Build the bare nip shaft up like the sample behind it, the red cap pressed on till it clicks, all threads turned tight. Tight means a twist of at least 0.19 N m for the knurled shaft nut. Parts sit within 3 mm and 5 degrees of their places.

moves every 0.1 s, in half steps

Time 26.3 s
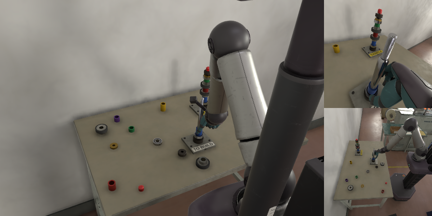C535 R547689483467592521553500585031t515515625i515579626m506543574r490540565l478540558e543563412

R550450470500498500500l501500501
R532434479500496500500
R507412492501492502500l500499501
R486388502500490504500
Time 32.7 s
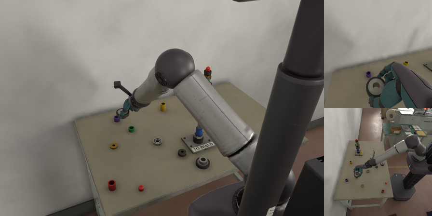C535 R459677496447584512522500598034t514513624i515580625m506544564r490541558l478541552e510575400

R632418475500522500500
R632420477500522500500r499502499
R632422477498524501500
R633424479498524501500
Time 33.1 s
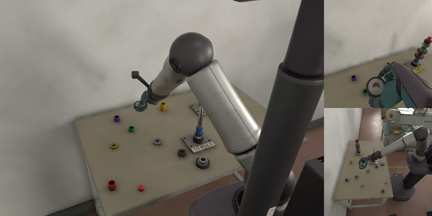C535 R482663491449584519535500594034t514513624i515580625m506545563r490543556l478542551e519563391

R636426479500524500500
R637428481499524498500
R638432480499524498500
R639434482500524500500
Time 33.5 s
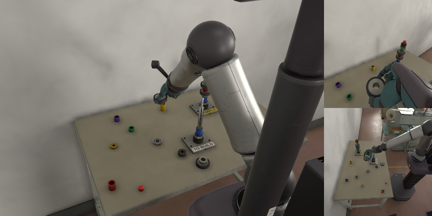C535 R503652489452584526547500588034t514513624i515580625m506545563r490543556l478542551e528554382

R641438481500524500500
R642444483500524500500
R641454481500524500500
R633468483500522500500
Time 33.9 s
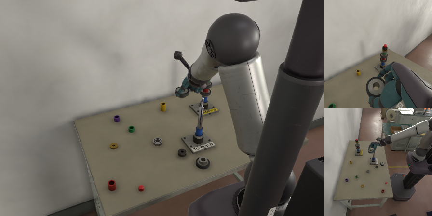C535 R523644486455584531557500582034t514513624i515580625m506545563r490543556l478542551e536548375

R619482485500520500500
R593496488500516500500
R567506491500512500500
R540508495
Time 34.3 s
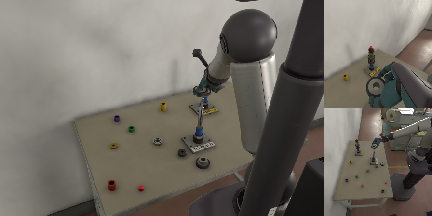C535 R542641484459584536566500575034t514513624i515580625m506545563r490543556l478542551e542546373

R521504497
R510500498500502500500
hold
hold
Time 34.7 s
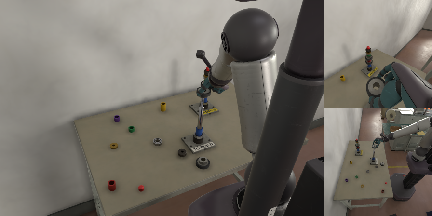C535 R544642484459584537567500574034t514513624i515580625m506545563r490543556l478542551e542546374

hold
R502510499
R500524500
R500546500
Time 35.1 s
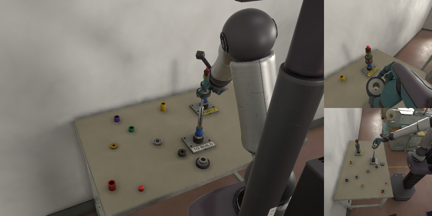C535 R544643484460584537567500574034t514513624i515580625m506545563r490543556l478542551e542546375

R500562500
R502574499e487518559
R504582498
R503594497
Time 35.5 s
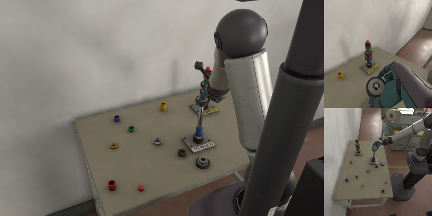C535 R544654485460584537567500574034t514513624i515580625m506545563r490543556l478542551e540549383

R501606497
R503612497
R503608497
R503594497
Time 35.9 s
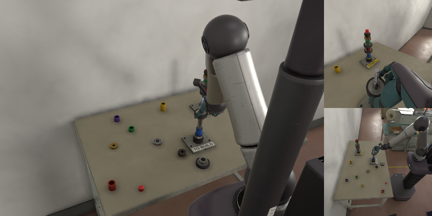C535 R544669485460584537567500574034t514513624i515580625m506545563r490543556l478542551e536556397

R503576497
R504554498
R502536499t500512499i501489499
Rt500504500i500496500
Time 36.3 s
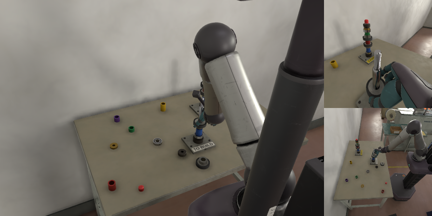C535 R544682485460584537567500574034t514513624i515580625m506545563r490543556l478542551e533563406

Rt500499500i500501500
Rt500497500i500503500
Rt500495500i500505500
Rt501490500i501510500m500499505r500498504l500498504
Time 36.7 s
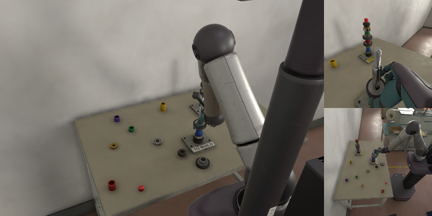C535 R544683485459584537567500574039t514510624i514583626m506545563r490543556l478542551e532564407

Rt501493500m500498507r500499504l500499503
Ri501504500m500499507r500498507l501498506
Rm500500506r500500504l501499504
R507494492r500500503l500500503
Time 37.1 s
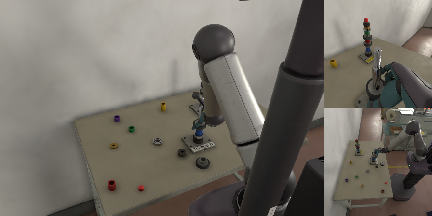C535 R544683485460584537567500574049t515503624i515591626m506543571r490541563l479539557e532564407

R518488483m500501503r500500502l500500502
R534476469t500512500i499489500r500499503l501500502
R547464459m500500501
R546450457500496500500t500511500i500490500
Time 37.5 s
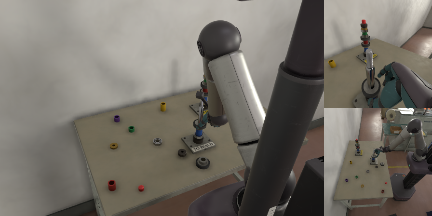C535 R548681481460584537567500574037t515511625i515582626m506544574r490540566l479539559e536560404

R532432465500492500500t500502500i500498500
R513410470499486498500t501506499i501493499m500500498r500500498l500500499
R496386473499480498500t500498500i500499500m499500500r500500501l500500501
R481370467499472498500t500504499i500493499m500500499r500500499l500500499
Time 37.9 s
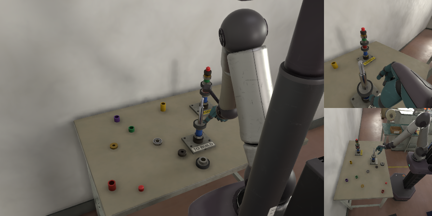C535 R551668476458584534563500578028t515517624i515576625m506544573r490540565l479539559e547550392

R461366463499466498500t499500500i500501500m500500501r500500501l500500501
R438384460499462498500t500501500
R409418460500458496500
R388460463500460496500
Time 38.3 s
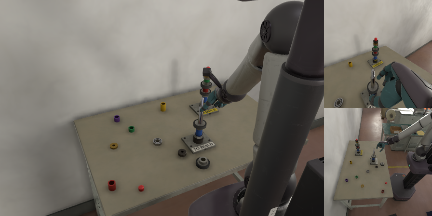C535 R543649469453585525546500589028t515517624i515577625m506544574r490540566l478539560e561542372

R375504467500464496500
R371540469499468498500
R372564471499472498500
R375576467500474500500
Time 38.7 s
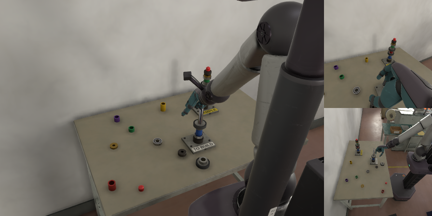C535 R522653464451586515529499596028t515517624i515577625m506544574r490540566l478539560e557543374

R377580462500474500500
R382580453499476498500
R385578445499476498500
R388578437499476498500
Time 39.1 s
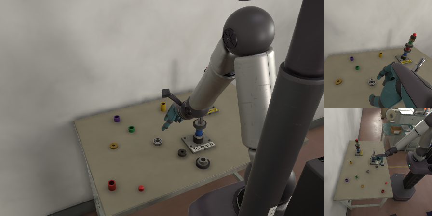C535 R505664459450586509517500599028t515517624i515577625m506544574r490540566l478539560e542548382

R390576432502474499500
R391574427500474500500
R393572421500476500500e405548500
R396570418499476498500e407550490
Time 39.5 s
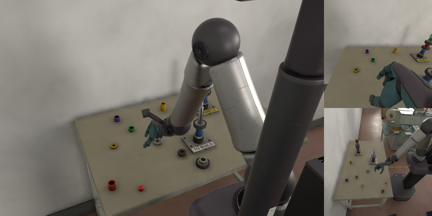C535 R485678447450587501501500600028t515517624i515577625m506544574r490540566l478539560e527555385

R398570412499476498500e408552481
R402568411499476498500
R405566409500476500500
R412560413500478500500
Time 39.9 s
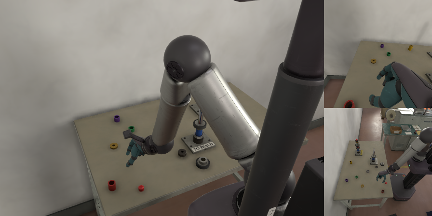C535 R468689433452587494488500599028t515517624i515577625m506544574r490540566l478539560e513563381

R425552422500480500500
R440540437500484500500
R459528453500488500500
R475518470
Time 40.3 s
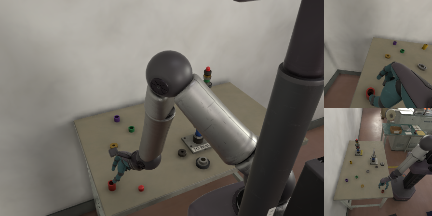C535 R457696421453587490479500598028t515517624i515577625m506544574r490540566l478539560e505569378

R488508483
hold
hold
hold
R502506499t500503500i500497500
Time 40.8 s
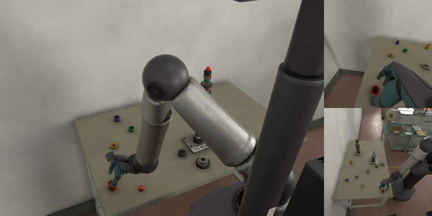C535 R456698419453587489477500597028t515517624i515577625m506544574r490540566l478539560e503570377

R502516499t500504500i500496500m500500499r500500499l500500499
R504528498t500502500i500498500m501500500r501500500
R503534497t500504500i500497500m500500499r500500499
R503532497t500499500i499500500m500500501r500500501l501500500
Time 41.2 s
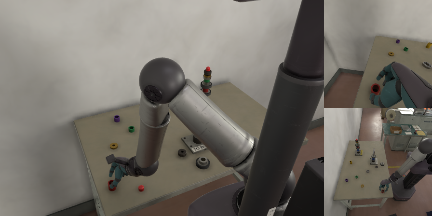C535 R456701419453587489477500597023t515520624i515573625m507543574r490540566l478539559e501573378

R501524497500500500500t500504500i500496500m499500500r500500499
R502516499i500496500m500500501r500500501
Rt500502500i500497500
Rt500505499i500495499m500500499r500500499l500500499
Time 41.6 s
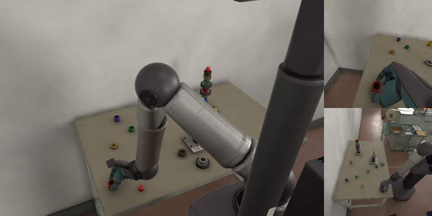C535 R456705419453588489477500597018t515523624i515570625m506543574r490540566l479539559e499576379

Rt500504500i500496500m500501500r499500500l500500501
R504500498i500496500l500500501
Rt500499500i500501500m500500501r500500501
Rt500503499i500497499m500500499r500500499l500500499
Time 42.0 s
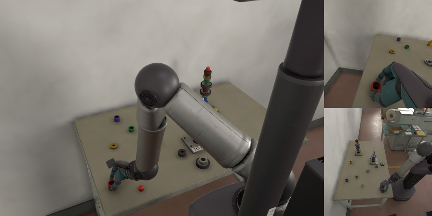C535 R456705419453588489477500597015t515525624i515568625m506544574r490540566l479539560e499576379

Rt501507498i501493498m500500497r500500497l500500497
R502490499r500500497l501500497
R502474499t500507499m500500497r500500497l501501497e511480486
R505456502m500500497r500500497e524466480
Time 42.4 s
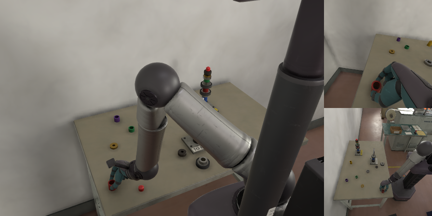C535 R456705419453588489477500597013t516527624i516566625m506544571r490540563l479539557e500576379

R509442505500502500500m500500497r500500497l500500498e534454478
R522436514500506500500i500493499m500500497r500500497l500500498
R540436530500510500500
R561434547500516500500t501507499m500500497r500501497l500501498
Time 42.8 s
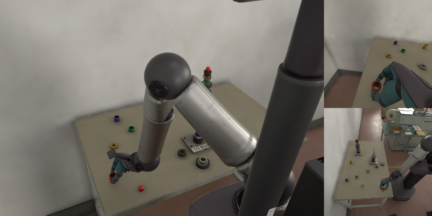C535 R458695421453588490480500598013t515527624i515566625m506544567r490540560l479540554e506568376

R579428561500520500500t500508498i501492498m500500497l500501498
R591420568500524500500
R597416572500526500500m500501498r500501498l500501498
R599416571500526500500
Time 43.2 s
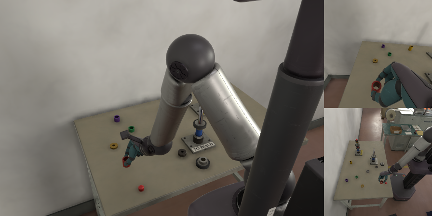C535 R471683432452588496492500600013t515527624i515566625m507544564r490541557l478541552e518558377

R600416573500528500500
R601418572500528500500m500500499r500502499
R600416573500526500500
R601418572500526500500
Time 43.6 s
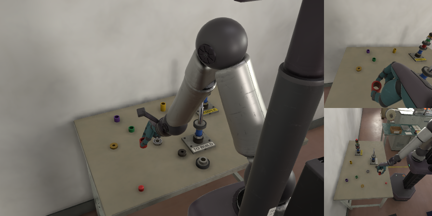C535 R485672442452588502505500600013t515527624i515566625m507545563r490542556l478542551e532550375

R601418572500526500500
R601418572500528500500
R601420572500528500500
R604424573500528500500
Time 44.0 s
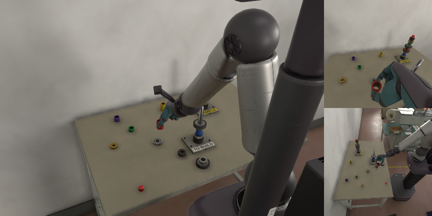C535 R503657456453588510521500598013t515527624i515566625m507545562r490543556l478542551e543545371

R607430574500526500500
R610436577502528499500
R615444577502528499500
R617454578502528499500
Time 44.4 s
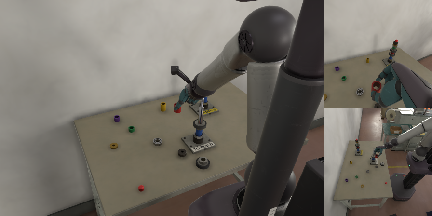C535 R519647468455588517536500593013t515527624i515566625m507545562r490543556l478542551e549544369

R616466576500528500500
R609476571500524500500
R596486561500522500500
R577492548500516500500
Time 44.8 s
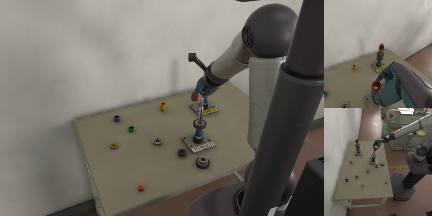C535 R537642480458588523548500588013t515527624i515566625m507545562r490543556l478542551e552544373

R557498533500512500500
R536500521
R519500509502504499500
hold
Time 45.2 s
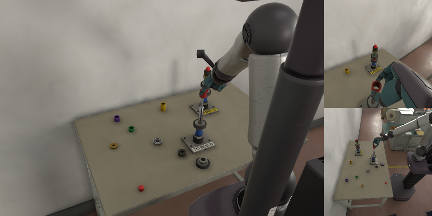C535 R544642485459588525553500585013t515527624i515566625m507545562r490543556l478542551e553544377

hold
hold
hold
R500512500
